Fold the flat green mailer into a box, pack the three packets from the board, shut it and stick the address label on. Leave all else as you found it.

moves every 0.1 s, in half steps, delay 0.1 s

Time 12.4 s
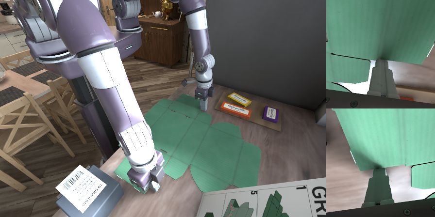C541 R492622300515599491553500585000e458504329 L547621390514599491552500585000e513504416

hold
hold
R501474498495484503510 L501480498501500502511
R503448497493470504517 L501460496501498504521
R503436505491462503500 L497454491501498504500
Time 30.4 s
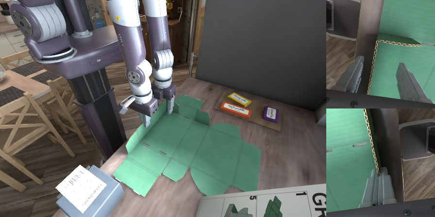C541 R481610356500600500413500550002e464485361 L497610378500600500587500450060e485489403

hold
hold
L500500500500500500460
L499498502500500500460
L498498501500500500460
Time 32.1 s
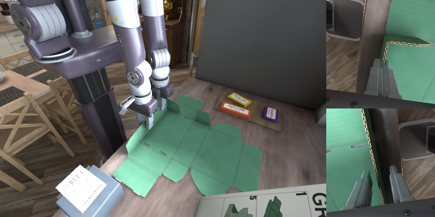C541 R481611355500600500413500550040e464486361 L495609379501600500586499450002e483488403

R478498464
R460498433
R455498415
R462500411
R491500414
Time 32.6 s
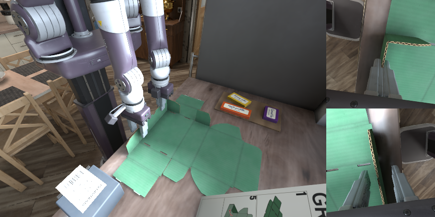C541 R474611343500600501413500550040e459485351 L495609379501600500586499450002e483488403

R521500423
R548500454 L501500504
R564500490
R569498519
R564496536
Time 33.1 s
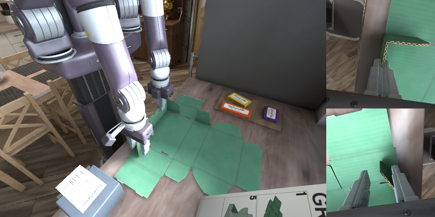C541 R480611328500600501413499550041e459489343 L496609379501600500587499451002e484488403

R550498549
R533498558
R509498561
R488498559
R475498549500500500500
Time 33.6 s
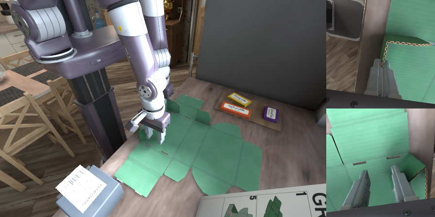C541 R491611340500600500413500550040e465490353 L495610379501600500587499450002e484488403

R472498537
R481498521
hold
hold
L501498496500496500500
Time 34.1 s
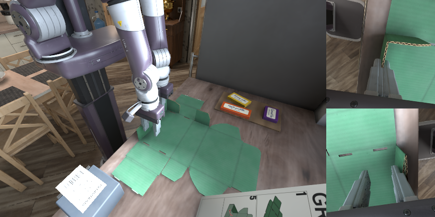C541 R487611348500600499413501550040e465488357 L495610380500600500586500449002e484488403

hold
R498494501
R508464488502502501500
R519436472502506501505 L501500498
R519438466504518499500
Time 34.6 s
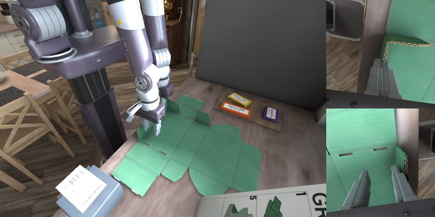C541 R488609347500600500413500550040e464486357 L495609379500600499586500449002e484488403

R509464465508530500506
R502480465510536501500
R502486467508538500505
R502486467508538500500
R500486466508538500505
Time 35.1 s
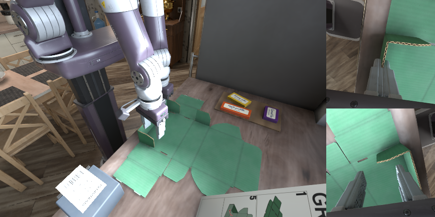C541 R490599337501600506429496570055e460481351 L495610379500600500587500450002e484488403

R499488468508538500500
R501490471508538500504
R507492471508538500500
R508494473508538500505
R509498476508538500500
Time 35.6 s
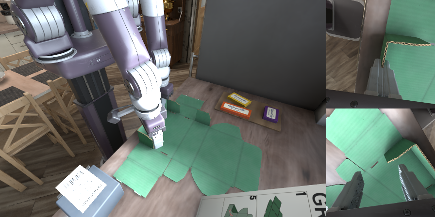C541 R491597329504599513456490589064e457482344 L495609379501600500587499450002e484488403

R511502476508538500505
R515506477509538499500
R518508481509538499505
R518512481508538500500
R520516483508538500505
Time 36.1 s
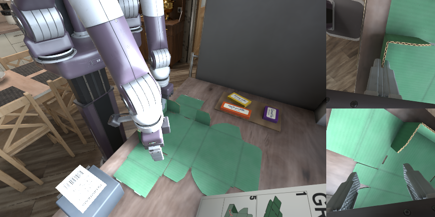C541 R495598322510598519490482598079e457486338 L495609379501600500587499450002e484488403

R524516484507538498500
R526518485507538498505
R526518485509538499500
R526520485508540500505
R526518485508538500500
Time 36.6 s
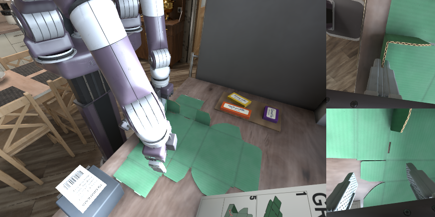C541 R501603317517596523523474594089e458494334 L495609379501600500587499450002e484488403

R525518487507536498500
R515510492503522497500
R505502497501508498500
hold
hold
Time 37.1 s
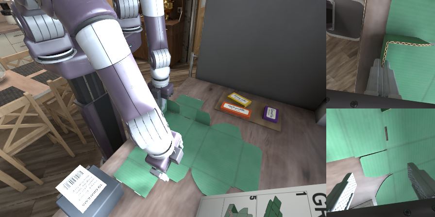C541 R506607313523595523545469584094e459499331 L495609379500600500587500450002e484488403

hold
R499498504
R498498506
R498496508
hold
hold
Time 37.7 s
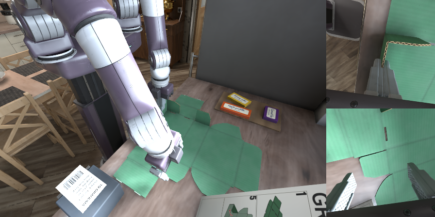C541 R506607314523595523545469584094e459499331 L495609379500600500587500450002e484488403

hold
R503520503 L498494506494500506500
R510542503 L500488508487500509500
R511554505 L502490507
R512550508
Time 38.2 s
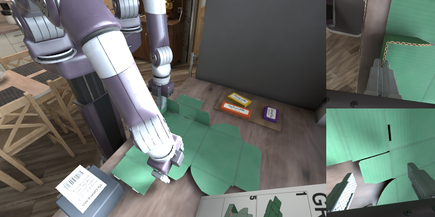C541 R507611314523595523545469584094e460503331 L495609379498600496587500450002e485487405

R514530517
R515506526
R511486526 L496504501506500500500
R508476523 L496508499512500495500
R510466522500500500500 L497508497
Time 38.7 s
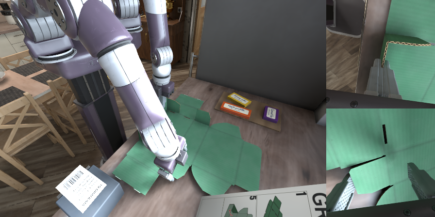C541 R510617318523595523545469584094e463508333 L496608380498600496587500450002e485487405

R513460527 L497502497501502498500
R516460536
R521468542
R525480549
R529490555 L500500500
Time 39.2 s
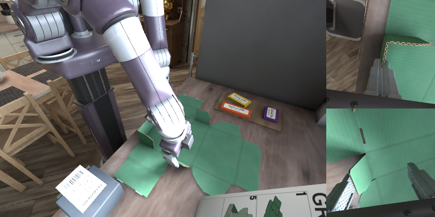C541 R515608326523595522545470584094e465500338 L495609379500600500587500451002e484488403

R529498557
R527508554
R525520547
R521530540
R514540529
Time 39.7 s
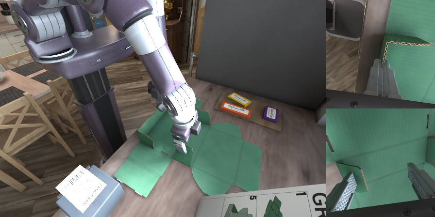C541 R522609338522595523545469584094e470501346 L495609379500600500587500451002e484488403

R509542519
R503528511
R501510504
hold
R498502501
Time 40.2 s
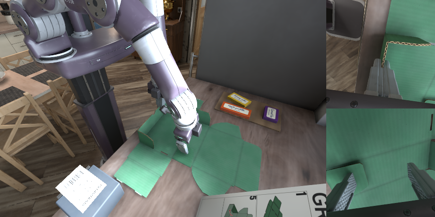C541 R524616342522595522545470584094e473507348 L495609379500600500587500451002e484488403

R492476491
R484448478
R478432464
R473436458500498500500
R476454468498484501500
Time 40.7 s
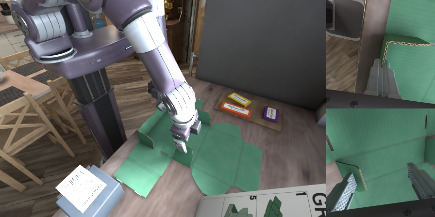C541 R522608338523595523545469584094e469500346 L495610379500600500587500450002e484488403

R485472481494470500500
R493482489492462500500
R494482494489460501500
R492482493489462501500
R492484493491462501500
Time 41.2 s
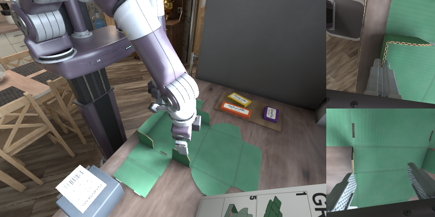C541 R518600332516596522519475595094e467495344 L495610379500600500587500450002e484488403

R492484493492462500500
R492484493492462500500
R492486491491462501500
R492488491489462501500
R494492492489462501500
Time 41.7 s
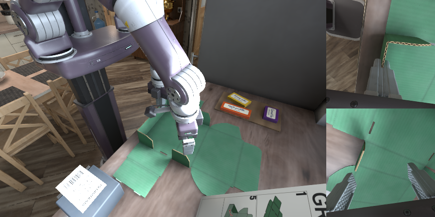C541 R516597329509598519485483597094e467493344 L495610379500600500587500450002e484488403

R494492492492462500500
R495496490492462500500
R495500488490462499500
R495504490489462501500
R495504490489462501500
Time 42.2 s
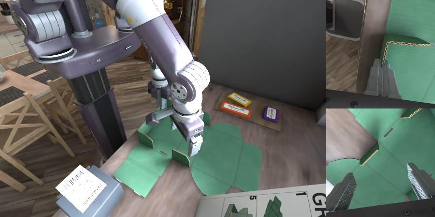C541 R515596326504599513456490589094e467493345 L495610379500600500587500450002e484488403

R495506488491462501500
R495510488492462500500
R497510489490462499500
R497510489490462499500
R498510487490462499500
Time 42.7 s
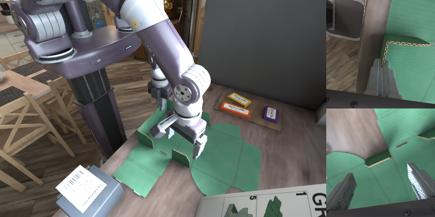C541 R514599323501600506428496569094e468495345 L495610379500600500587500450002e484488403

R497510489492464500500
R498506493494478500500
hold
hold
R499498504500500500500
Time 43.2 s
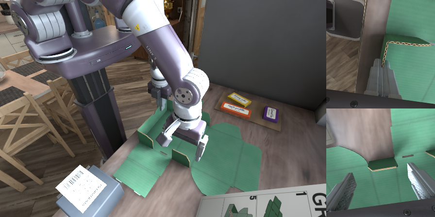C541 R514601320500600500413500550094e469496345 L495610379500600500587500450002e484488403

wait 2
R496528505 L499506502
R493560508 L499512502
R493578508 L499514504
R491570508
R481540513
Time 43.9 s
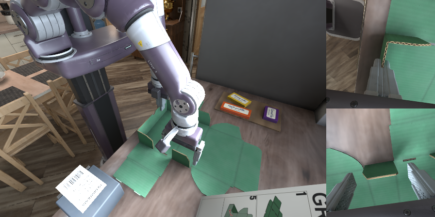C541 R513609321500600500413500550094e471504345 L495610379500600500587500450002e484488403

R471504518
R469476518 L499514504
R469468518
R467466519 L499514502501494498500
R462468522 L501514502501492498500
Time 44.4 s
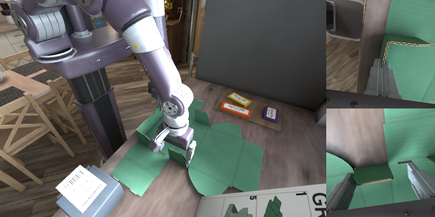C541 R508612324501600499413502550094e469500346 L495610379499600500585500448002e484488403

R454472526504500507500
R449476529505500510496 L502514501
R447482530507500512500 L502514501501492498500
R447492530507500512491 L502514501501490498500
R450500527507500512500
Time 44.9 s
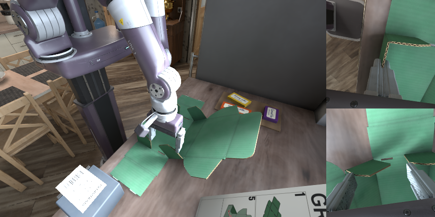C541 R499604330500600500413500549091e465489349 L495610379499600500586501449003e484489402

R453510525507502511493
R458514523
R463518518
R480520511502500501500
R493522504499500498500
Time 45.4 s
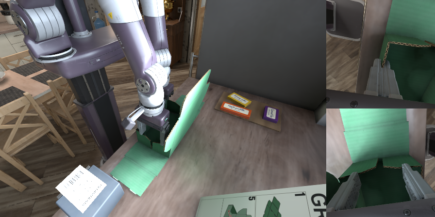C541 R490604335496600502413496550076e462486350 L495610379499600500586501449003e484489402

R500520500
R501516498501500502500
hold
hold
L504506499500492500527
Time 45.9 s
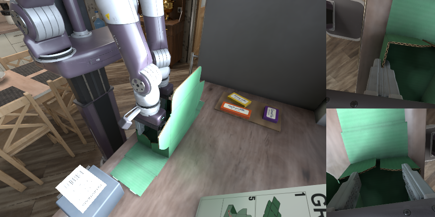C541 R488605336499600500413499550075e462486350 L495610379500600500586500449003e484489402

L504492499
L504456501
R502516499503500503505 L507422504499492502500
L517432513496484505500
L530464524495474509495
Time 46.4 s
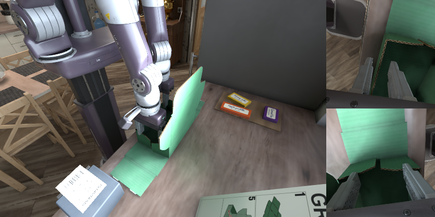C541 R488605336499600500413499550079e462486350 L496601380500600499588500453030e483482406

L541486531495466511500
L546494535494464513497
L545498537494464513500
L543498536494464513497
L544498534495462511500
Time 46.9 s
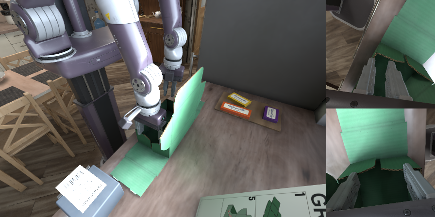C541 R488605336499600500413499550079e462486350 L505596388491599492597507479022e492477416

L544498534495464511500
L544498534494464513500
L546498535494464513495
L545498537495464511500
L543498536493464510497
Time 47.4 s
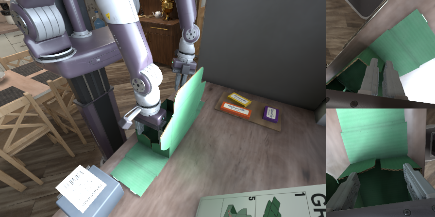C541 R488605336499600500413499550079e462486350 L517595397484597482598518511014e502478426

R499516498506500502500 L544496534493464510500
R496516493506500500500 L546496533494464513500
R495518490509500499500 L544498532494464513500
R495518490509500499500 L544500532495462511497
R495518490509500499500 L541506531495462511500
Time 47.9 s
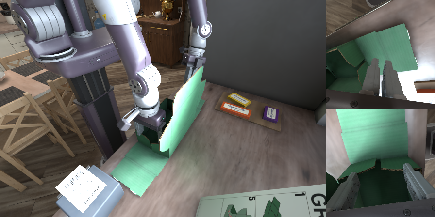C541 R488605335500600502413499549079e461485349 L528595407481594470587530540011e510480437

R494518492508500500500 L535514529495464511500
R495518494 L529524528495464511500
R497516497 L523534526493464510494
L520542525493464510500
Re505514497 L516544524495466511500e529540528
